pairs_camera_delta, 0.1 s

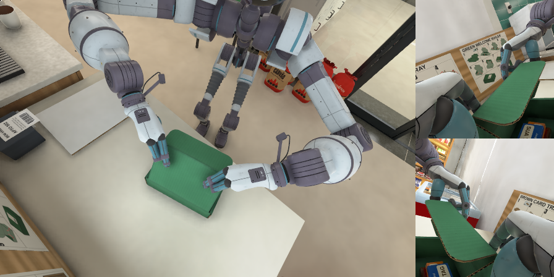R -137 50 624, 16 74 65, 36 57 -74, 30, tips 22 23 154, 22 93 155, 9 54 92. L 28 134 605, -57 38 73, 79 1 61, 31, tips 22 -23 154, 22 -93 155, 8 -54 93. Base. Camera 740, 16 -50 -85

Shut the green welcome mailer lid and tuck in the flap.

R: position x=-1 y=+4 z=+21 rotation rx=-0.8 ry=+1.7 rz=+1.2 grip=-2 thumb thumb_x=+2 thumb_y=+2 thumb_z=-1 index index_x=+0 index_y=+0 index_z=+0 middle middle_x=+0 middle_y=+0 middle_z=+0 | L: position x=+0 y=+4 z=+21 rotation rx=+0.4 ry=-2.0 rz=-1.1 grip=-2 thumb thumb_x=+1 thumb_y=-2 thumb_z=+0 index index_x=+0 index_y=+0 index_z=+0 middle middle_x=+0 middle_y=+0 middle_z=+0 | base forward=+0 left=+0 turn_left=+0.0
